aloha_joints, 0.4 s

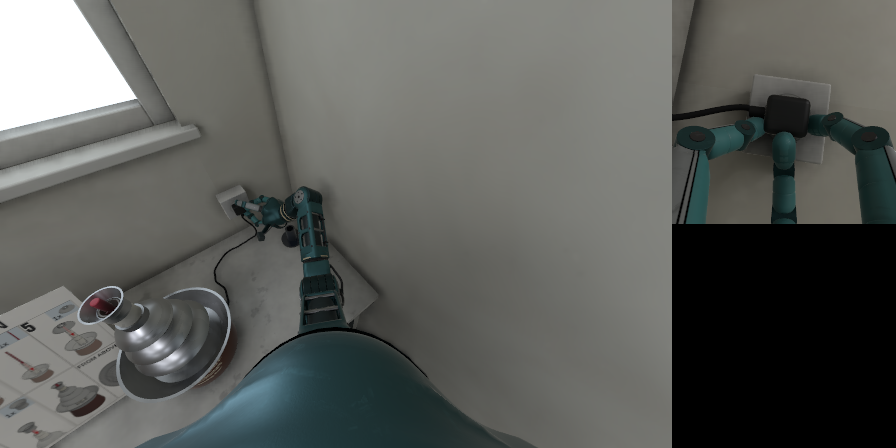R joints -9 36 75 48 -94 -35, 621 295 151, 39 92 -9, 40 -8 91, 30, tips 0 -28 152, 27 16 153, 9 -5 131. Torso joints 539. Base. Head 0 51. Camera 105 -2 688, 63 0 -78, 0 -100 0
[-0.163, 0.624, 1.304, 0.831, -1.643, -0.609, 0.20, 0.000, -0.028, 0.152, 0.027, 0.016, 0.153, 0.009, -0.005, 0.131, 0.539, 0.000, 0.000, 0.000, -0.001, 0.892]

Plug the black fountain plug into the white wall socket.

[-0.170, 0.615, 1.324, 0.827, -1.639, -0.591, 0.21, 0.000, -0.031, 0.152, 0.030, 0.017, 0.153, 0.007, -0.004, 0.132, 0.539, 0.000, 0.000, 0.001, -0.002, 0.892]
